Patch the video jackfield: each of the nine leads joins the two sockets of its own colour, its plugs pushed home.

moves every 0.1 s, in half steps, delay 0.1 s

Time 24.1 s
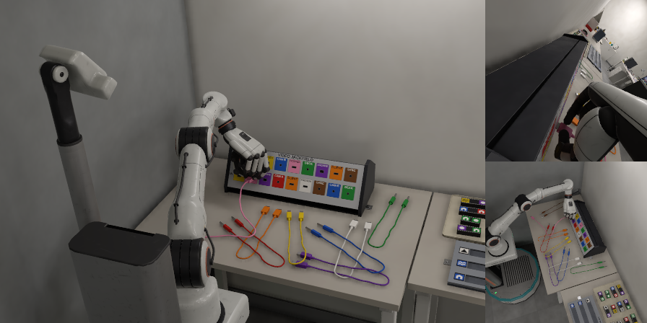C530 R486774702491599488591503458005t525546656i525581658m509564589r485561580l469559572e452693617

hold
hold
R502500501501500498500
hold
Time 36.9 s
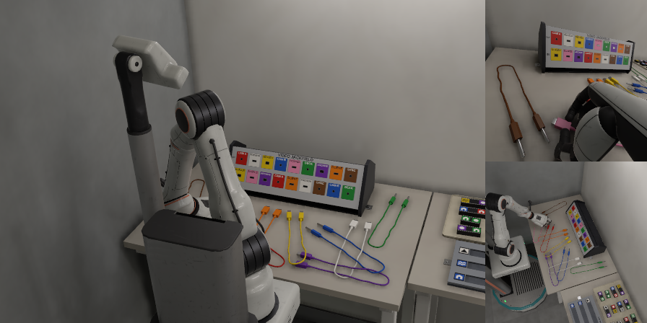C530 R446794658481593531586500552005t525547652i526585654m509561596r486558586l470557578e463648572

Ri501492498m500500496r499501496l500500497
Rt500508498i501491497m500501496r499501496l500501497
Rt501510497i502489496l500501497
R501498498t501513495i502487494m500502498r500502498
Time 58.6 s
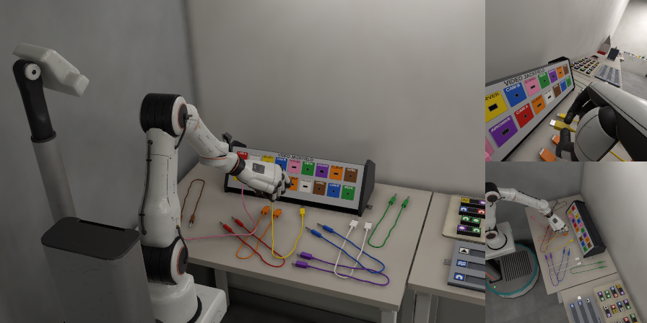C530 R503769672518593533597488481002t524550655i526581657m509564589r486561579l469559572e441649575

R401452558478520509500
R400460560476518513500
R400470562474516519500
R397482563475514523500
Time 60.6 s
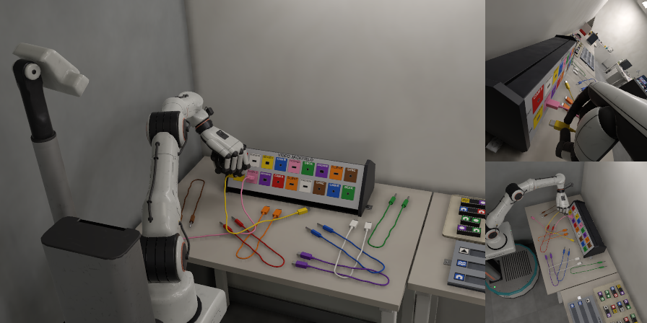C530 R470769699499599488591496458002t524550655i526581657m509564589r486561579l469559572e434678614

R508510513
R504502501
R503496499500500500500
hold
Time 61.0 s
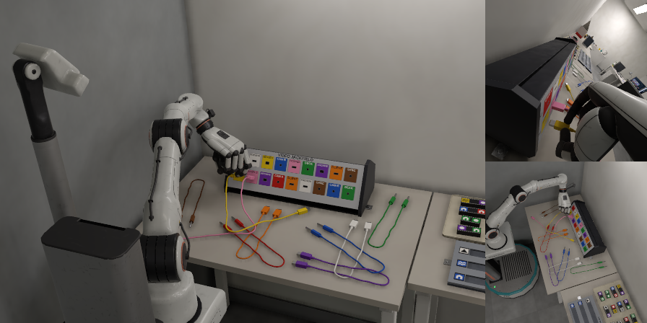C530 R471771701502599485590492457002t524550655i526581657m509564589r486561579l469559572e434687620

hold
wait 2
R504502501503500499500
R506504506503498497500
R506506508
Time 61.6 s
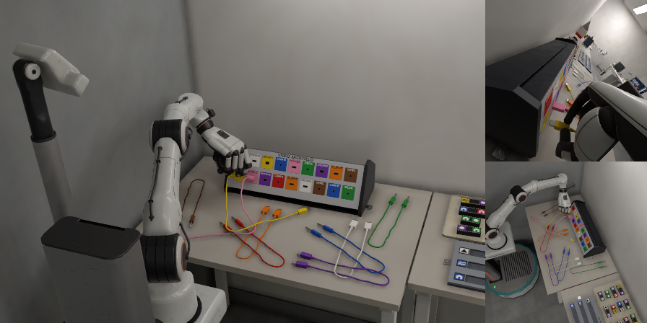C530 R471771702502599486590492457002t524550655i526581657m509564589r486561579l469559572e434687620

R504504508
R503502503
R503498499502500501500
hold
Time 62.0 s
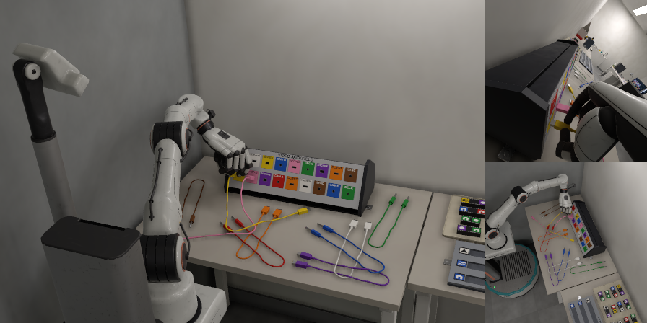C530 R472772704504599486590491457002t524550655i526581657m509564589r486561579l469559572e434689621

hold
hold
hold
R503500499
hold
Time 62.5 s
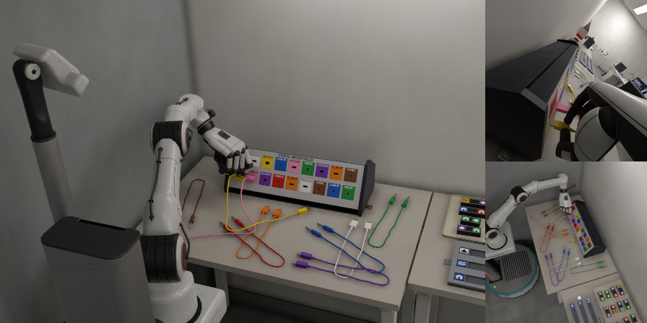C530 R472772704503599487590491457002t524550655i526581657m509564589r486561579l469559572e434689621

hold
hold
R504502501t504524488i505476485m500500501
R503502503t505528484i506472481
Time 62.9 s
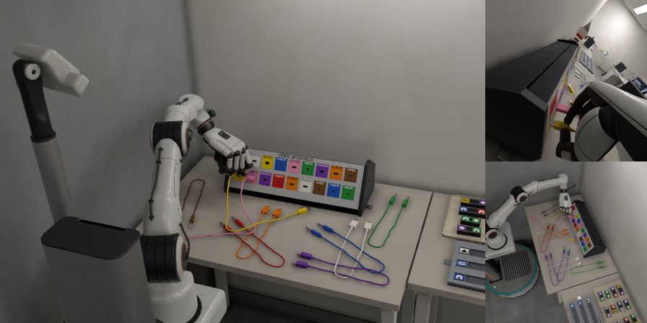C530 R472773704503599487590491457001t524550654i526581657m509564589r486561579l469559572e434689621

R504504506t505529484i506471480
R504504506i506471480m500500499
hold
hold
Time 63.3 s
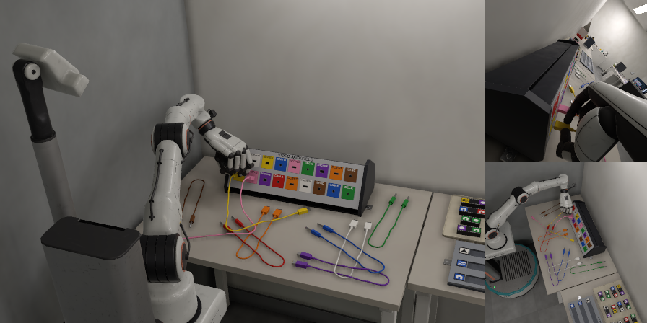C530 R473773705503599487590491457001t523550654i526581657m509564589r486561579l469559572e435691622

R500502500
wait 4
R501500498t505524488i505476485
Rt502509496i502490495
R501498496t500499500i501500500
Ri500501500
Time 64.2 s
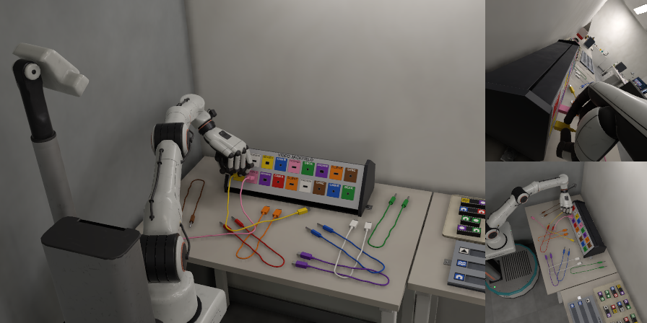C530 R473773705503599487590491457001t523550654i526581657m509564589r486561579l469559572e435691622

Rt500498500i500502500
R498498493t500498500i499502500
R495498483503498503500t500495500i499506500m500499502r500499501l500499501
R492496474506496506500t501494500i499507499m500499508r500498506l501498505
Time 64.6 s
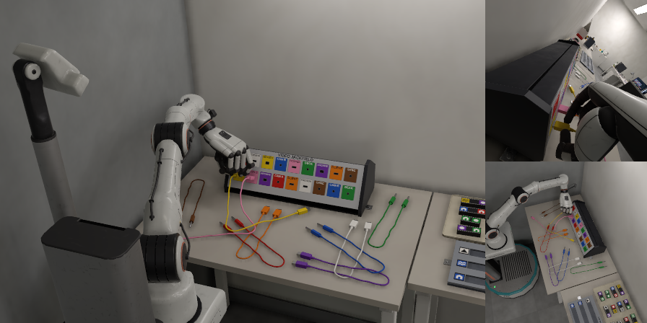C530 R473773705503599487590491457005t523547655i526584658m509564589r486561579l469559572e435690621

R493496472507496509500t501497500i499506499m500499508r500498505l500498504
R493498476507496511500t501500500i500501499m500500509r500498509l501498508
R496500486506498508500m500500508l500499505
R498498493i499500500m500499507r500499507l501500504
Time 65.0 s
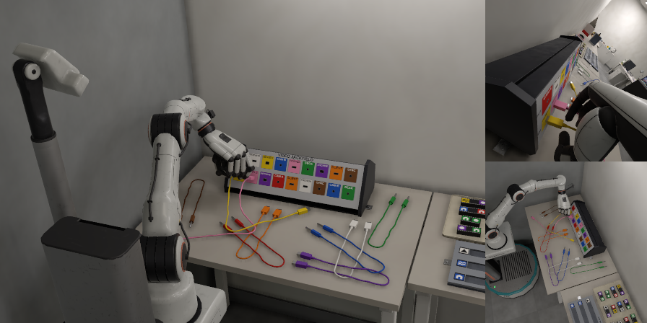C530 R471773700497600492592500460011t524543655i525589656m509563599r486558588l469556580e435678614

Rt500501500r500500503l501500502
Rr500500503l501500502
Ri499500501l500500502
Rt500502500i500498501m499500501l500500502
Rt500504500i500495500
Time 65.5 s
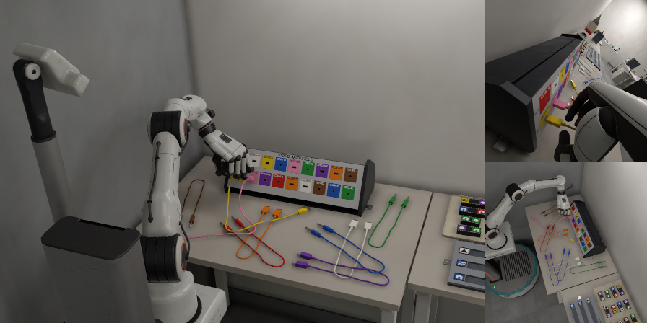C530 R471773700496600493592501460010t524544655i525589657m509561605r486557594l469556584e435678614

R501502496t500504500i501495500
R501502498498502499500t500504500i501494500
R501502498i501494500
Rt500503500i500494499
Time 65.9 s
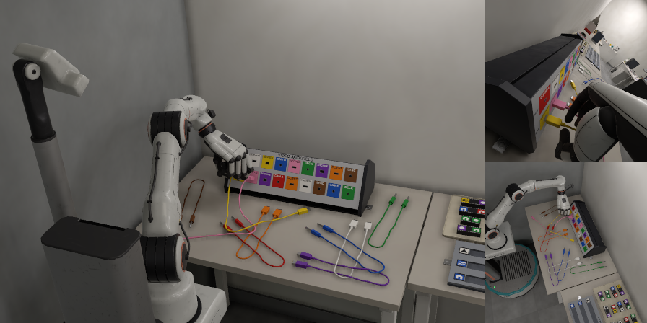C530 R471773700497600492592500460003t524549655i526585657m508561605r486557594l470556585e435679615

Rt500503500i500494499
Rt500503500i500494500
Rt500503500i501495500
R503498499t500504500i501494500
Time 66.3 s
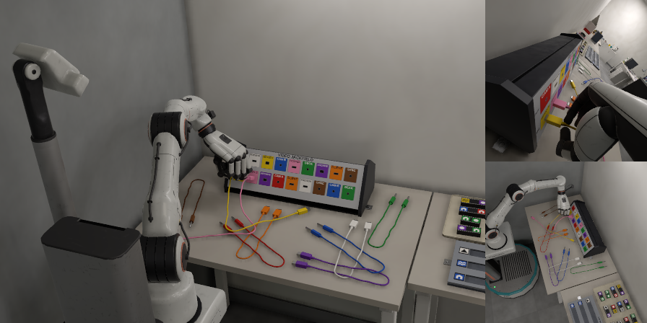C530 R471773700497600492592500460000t524552655i526579657m509561605r486557594l470556585e435679615

R502498501t500504500i501494499
R502500505t501504498i501495497m500501500r500500499
R501502509t503515492i503485490m500501497r500500496l501500497
R504504514t505525486i505476483m500500495
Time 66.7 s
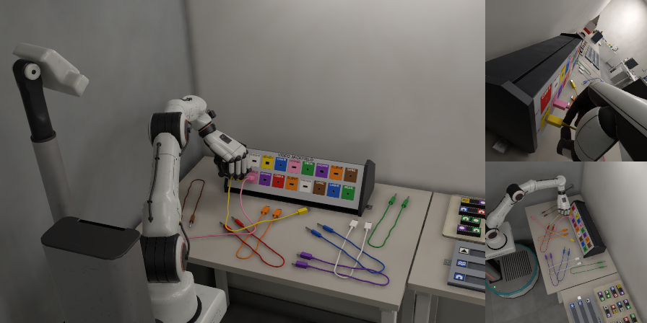C530 R471773700497600492591500460000t523554655i527576658m509561605r486557594l470556585e435680615

R504506518t505529483i506472480m500500495r500500496l501501496
R505510523m500500495r500500496l501501496
R506512525m500500496r500500496
R506508525m500500496r499501496l500501497
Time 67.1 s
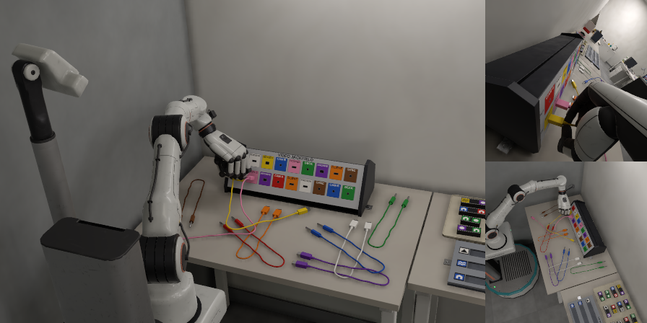C530 R471774702497600492591500458000t524558653i526576656m509562599r486557588l470557580e435682617

Rt505525485m500500496r499501496l500501497
R508504520m500500496r500501496l500501497
R508502513m500500496r500501496l500501497
R507500511m500501496l500501497
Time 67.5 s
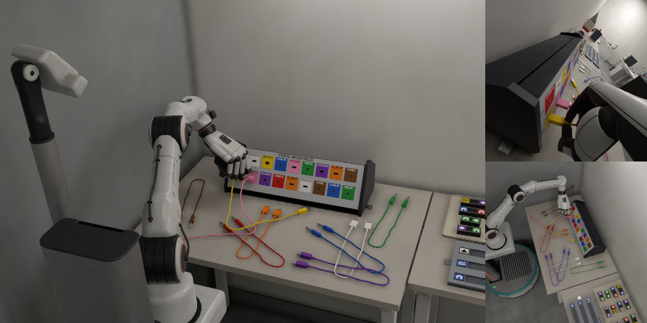C530 R471775702497600494591500458000t524558653i526577656m509562594r486558583l470558576e435683617

R506498508r499502498
Rm500502498r499502498
hold
Rr500501499
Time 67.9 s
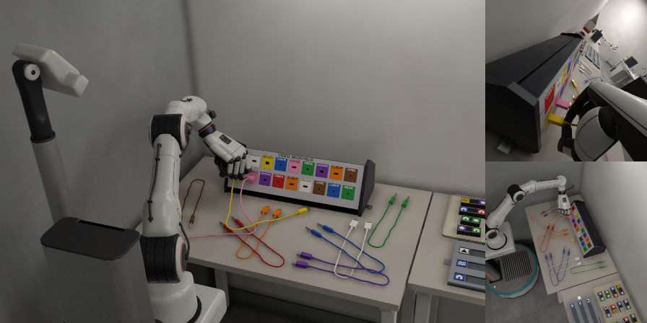C530 R471775702497600493591500458000t524558653i526576656m509563590r486560580l469559573e435681616

Rr500501499
Ri506472482
R506498508t503516490i504481488m500500503r500499502l501499502
R504496506t501499499i500500497m500498509r500498505l501497508
R503494503t500486503i498513501m500496512r500497512l501498506
R502490501t501484503i498515501m500499511l501498508
